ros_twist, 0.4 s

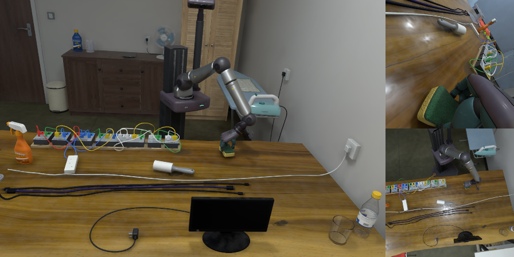R 523 47 787, -21 4 -98, -21 -98 0, 33, tips 15 6 125, 15 63 125, 6 44 66, -10 42 59, -21 41 53. Base. Camera 1715 -931 1647, -77 47 -43, 49 87 7

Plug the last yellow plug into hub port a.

twist: {linear: {x: 0.038, y: 0.023, z: -0.028}, angular: {x: 0.01, y: 0.00, z: 0.73}}
gripper: {position: 0.017}
thumb: {thumb_x: 0.000, thumb_y: 0.000, thumb_z: 0.000}
index: {index_x: 0.000, index_y: 0.000, index_z: 0.000}
middle: {middle_x: 0.000, middle_y: 0.000, middle_z: 0.000}
ring: {ring_x: 0.000, ring_y: 0.000, ring_z: 0.000}
little: {little_x: 0.000, little_y: 0.000, little_z: 0.000}
cmd_vel: {linear: {x: 0.000, y: 0.000}, angular: {z: 0.000}}
